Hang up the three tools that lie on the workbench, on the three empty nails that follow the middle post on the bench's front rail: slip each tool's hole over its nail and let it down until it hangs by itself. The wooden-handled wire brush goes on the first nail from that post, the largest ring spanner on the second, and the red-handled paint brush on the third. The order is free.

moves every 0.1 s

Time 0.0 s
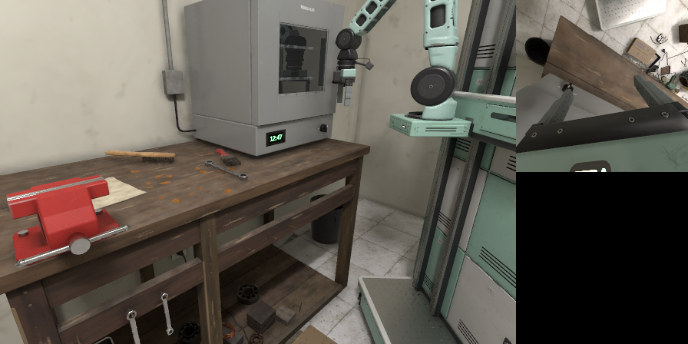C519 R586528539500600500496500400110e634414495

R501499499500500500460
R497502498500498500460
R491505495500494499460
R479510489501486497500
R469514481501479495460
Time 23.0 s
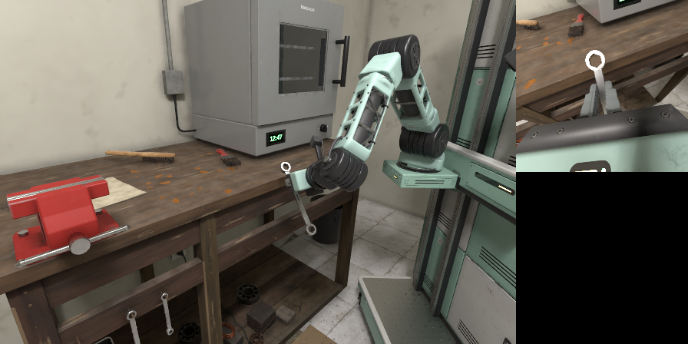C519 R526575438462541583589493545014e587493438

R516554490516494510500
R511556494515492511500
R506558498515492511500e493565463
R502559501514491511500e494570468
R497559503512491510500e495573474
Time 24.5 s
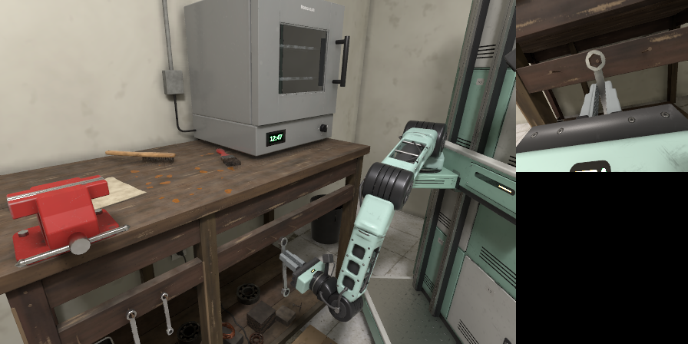C519 R521637443433485573574500568014e583565414

hold
R501499500
hold
hold
hold
R497499503
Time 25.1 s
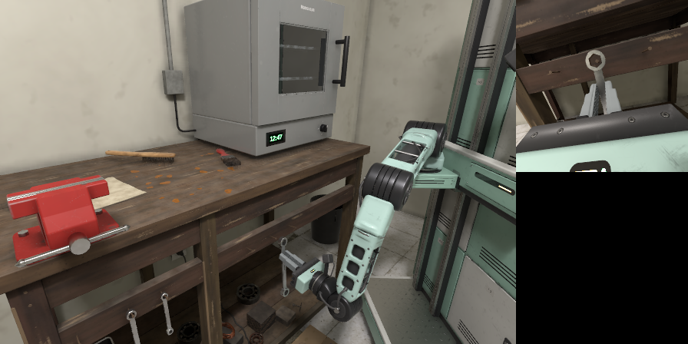C519 R521638443433484573574500567014e583566414

R493499507
R489500512
R487500514
R487501515
R488501513
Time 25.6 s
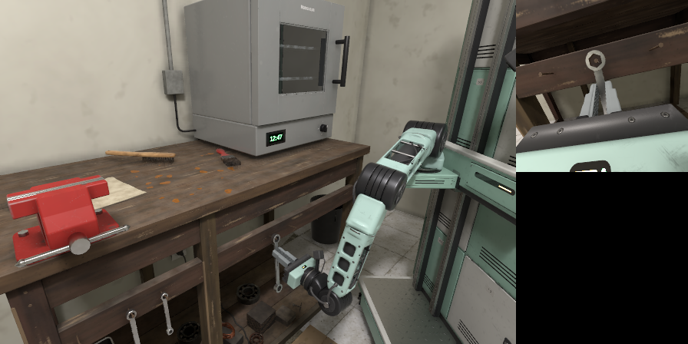C519 R515638449433484573574500567014e580567417

R491503510
R494504507
R497505504
R499504502
hold
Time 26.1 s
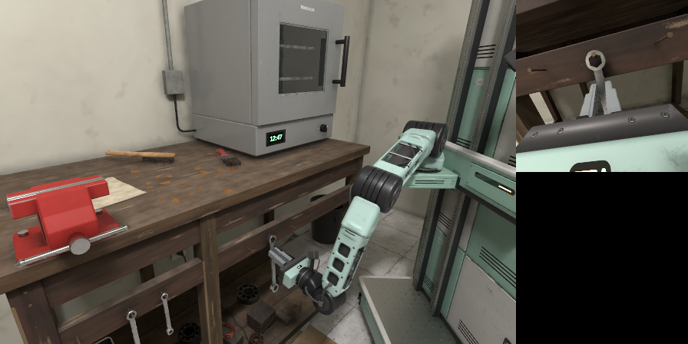C519 R512641452433484573574500568014e578569419

R501500500
hold
hold
R501499500500500500534
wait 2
R500499500
hold
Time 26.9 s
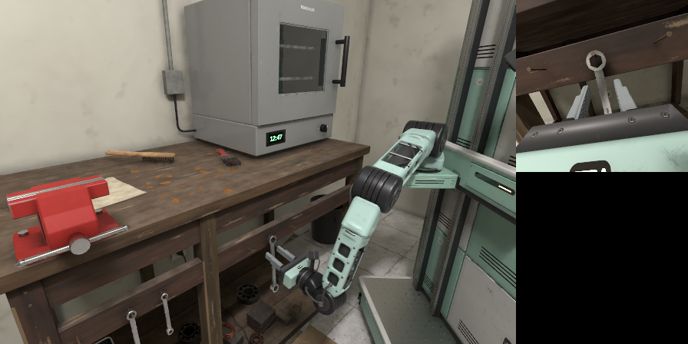C519 R513641452433484573574500568048e578569419

hold
R504499497
R509498491e502498497
R513496485e505496494
R515495483e507496492
